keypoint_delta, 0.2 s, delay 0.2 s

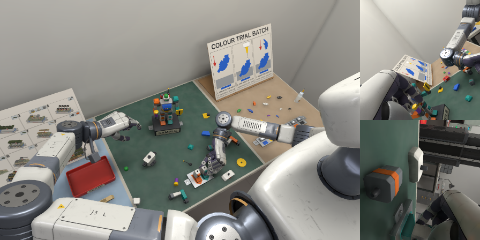R 150 926 461, -72 54 -43, 51 -1 -86, 7, tips 11 32 124, 15 63 125, 7 45 62, -10 43 56, -22 42 51. L -133 727 502, 40 87 29, -71 49 -50, 25, tips 15 -19 124, 15 -75 126, 6 -43 74, -10 -40 66, -21 -39 60. Base. Camera 960, 4 79 61, 100 -5 0

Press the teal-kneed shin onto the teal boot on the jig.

R498492500506501492499501504t509535484i507466483m500500500r500500501l500500500 L499500501504499501497503497t500501500i500500500m500500500r500500500l500500500 B500500500
